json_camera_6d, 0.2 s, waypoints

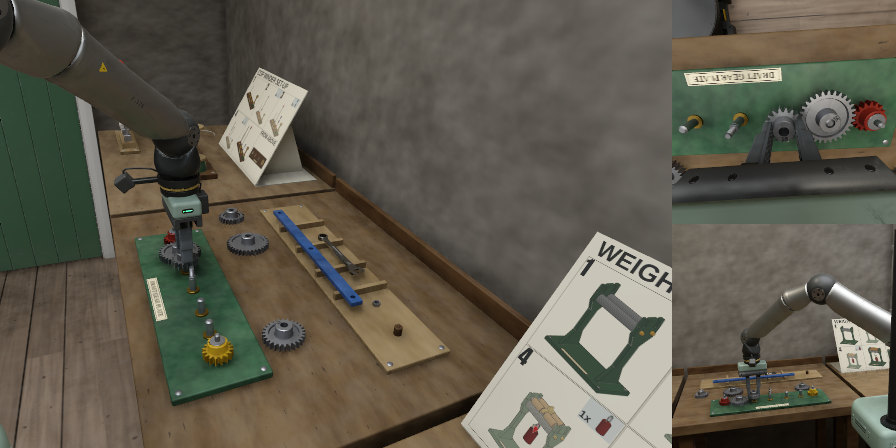R -280 51 854, -7 90 43, -48 -41 78, 27. Base. Camera 496, 7 -90 -44
{"arm": {"position": [-0.280, 0.051, 0.854], "rotation": [-0.876, 0.149, -0.458, -0.476, -0.413, 0.776], "gripper": 0.027}, "base": [0.000, 0.000, 0.000]}

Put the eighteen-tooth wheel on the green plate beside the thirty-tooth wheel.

{"arm": {"position": [-0.280, 0.057, 0.857], "rotation": [-0.877, 0.149, -0.458, -0.475, -0.413, 0.777], "gripper": 0.001}, "base": [0.000, 0.000, 0.000]}
